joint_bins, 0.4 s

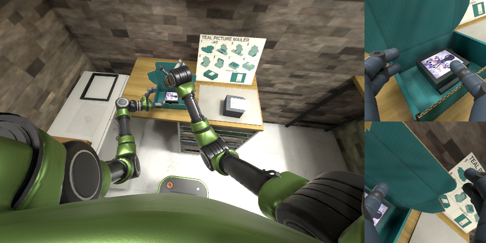R joints -34 27 94 6 -81 56, 688 129 254, 91 7 -41, 36 -61 70, 109, tips 0 -64 146, 12 62 147, -12 63 147. L joints 22 8 83 73 -93 1, 631 220 103, 85 -48 -24, -52 -84 -17, 71, tips 0 45 145, 12 -44 146, -12 -43 146. Torso joints 729. Base. Camera 97 10 815, 45 6 -89, 13 -99 0

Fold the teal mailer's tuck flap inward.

135 135 99 121 147 70 221 128 128 128 128 128 128 128 128 128 128 128 128 128 128 128 144 128 128 128 128 128 128 128 128 128 128 128 128 128
